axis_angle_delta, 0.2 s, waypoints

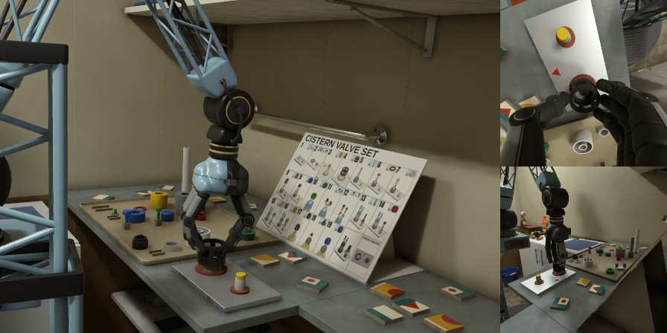R 171 -467 79, 1 5 -100, 20 98 5, 52, tips 0 -37 176, 30 30 177, 0 38 179, -30 30 178. Base. Camera -818 -86 447, 89 -41 -19, -40 -91 6

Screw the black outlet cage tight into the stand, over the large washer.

position: 0.0 0.0 -0.5; gripper: 3.6; thumb: 0.0 0.7 -0.2; index: 0.0 0.0 0.0; middle: 0.0 -0.8 -0.1; ring: 0.0 0.0 0.0
base: 0.0 0.0 0.0
